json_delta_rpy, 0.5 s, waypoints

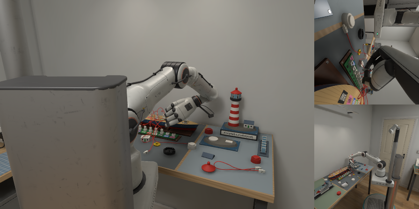R 642 -106 75, 27 76 -60, -93 37 5, 0, tips 23 55 154, 27 78 157, 9 64 88, -14 62 79, -31 59 72. Base. Camera -491 -192 534, 95 11 -29, 11 -99 -2

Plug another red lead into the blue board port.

{"arm": {"position": {"x": -0.7, "y": 0.4, "z": -26.7}, "rotation": {"roll": 0.8, "pitch": 1.4, "yaw": -0.4}, "thumb": {"thumb_x": 7.0, "thumb_y": 24.0, "thumb_z": -13.0}, "index": {"index_x": 4.0, "index_y": -23.0, "index_z": -15.0}, "middle": {"middle_x": 0.0, "middle_y": 0.0, "middle_z": 0.1}, "ring": {"ring_x": -0.2, "ring_y": 0.2, "ring_z": 0.0}, "little": {"little_x": 0.4, "little_y": 0.3, "little_z": -0.5}}}
